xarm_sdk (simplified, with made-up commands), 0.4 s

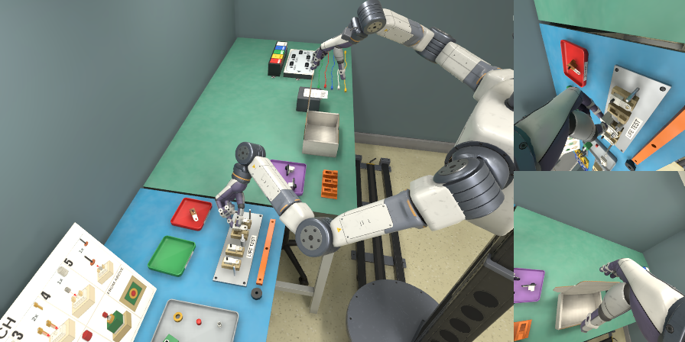R 599 -126 373, 0 0 -100, 100 0 0, 96, tips 15 -12 123, 21 106 124, 4 106 125, -13 107 122, -28 104 102. L 562 391 67, -61 48 -63, -79 -34 51, 1, tips 15 -35 125, 16 -59 126, 7 -44 67, -10 -41 59, -22 -41 53. Camera 81 846 886, 48 -56 -67, -76 -66 0
right.set_servo_cartesian([599.2, -126.3, 373.5, -180.0, 0.0, 90.0])
right.set_gripper_position(850)
right.move_thumb(14.9, -12.0, 123.1)
right.move_index(21.1, 105.6, 124.2)
right.move_middle(3.9, 106.3, 125.3)
right.move_ring(-12.5, 106.7, 121.6)
right.move_little(-28.1, 104.4, 102.2)
left.set_servo_cartesian([561.9, 391.0, 66.7, 141.0, 36.1, -91.9])
left.set_gripper_position(12)
left.move_thumb(14.7, -35.3, 124.7)
left.move_index(15.6, -59.3, 125.6)
left.move_middle(6.5, -44.0, 66.7)
left.move_ring(-9.9, -41.0, 59.4)
left.move_little(-21.5, -41.0, 53.5)

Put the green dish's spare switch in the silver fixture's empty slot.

right.set_servo_cartesian([599.1, -126.4, 373.5, -180.0, 0.0, 90.0])
left.set_servo_cartesian([561.4, 391.8, 56.6, 141.7, 35.9, -90.9])
left.set_gripper_position(0)
left.move_thumb(15.2, -42.8, 122.0)
left.move_index(16.6, -52.1, 123.5)
left.move_middle(6.5, -43.9, 66.5)
left.move_ring(-10.0, -41.1, 59.2)
left.move_little(-21.1, -41.0, 53.3)
